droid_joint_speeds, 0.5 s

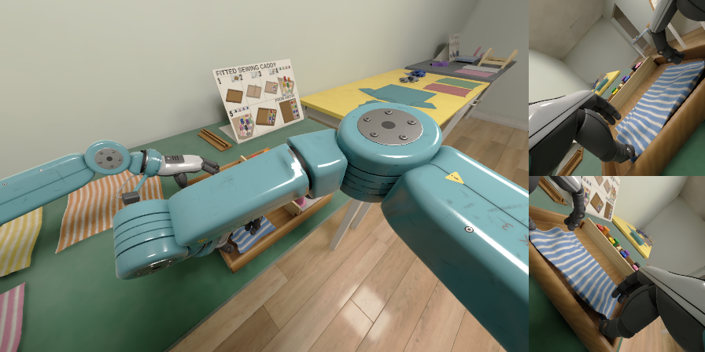R joints 116 -15 -101 98 -102 115 -29, 435 54 828, 7 -9 -99, 74 -66 11, 44, tips 15 15 125, 21 74 125, 4 75 125. L joints 86 58 -71 104 99 -40 -28, 592 169 838, 20 -25 -95, -44 84 -32, 50, tips 15 -14 125, 21 -80 126, 4 -79 125. Torso joints 141. Base. Head 0 42. Camera 230 0 1198, 74 0 -67, 0 -100 0

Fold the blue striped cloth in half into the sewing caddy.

[0.10, 0.14, 0.15, 0.04, 0.07, 0.01, -0.12, 0.58, -0.001, 0.014, 0.000, 0.000, 0.000, 0.000, 0.000, 0.000, 0.000, 0.30, -0.13, -0.11, -0.11, -0.03, -0.36, 0.22, 0.47, 0.000, 0.000, 0.000, 0.000, 0.000, 0.000, 0.000, 0.000, 0.000, 0.000, 0.000, 0.000, 0.000, 0.00, 0.00]
